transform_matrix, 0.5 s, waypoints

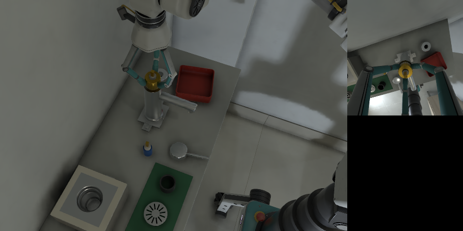R 548 -104 174, 0 0 -100, -77 -63 0, 34, tips 0 -23 198, 21 13 199, -19 11 199. Base. Camera 369 355 840, 13 -49 -86, -95 -31 4
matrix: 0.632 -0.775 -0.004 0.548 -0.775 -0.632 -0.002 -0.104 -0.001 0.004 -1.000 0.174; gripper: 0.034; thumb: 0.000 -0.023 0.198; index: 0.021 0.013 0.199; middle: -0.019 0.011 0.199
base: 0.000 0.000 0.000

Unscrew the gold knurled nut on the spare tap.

matrix: 0.706 -0.708 -0.001 0.548 -0.708 -0.706 -0.004 -0.105 0.002 0.004 -1.000 0.177; gripper: 0.019; thumb: 0.000 0.005 0.188; index: -0.015 -0.013 0.181; middle: 0.017 -0.006 0.183
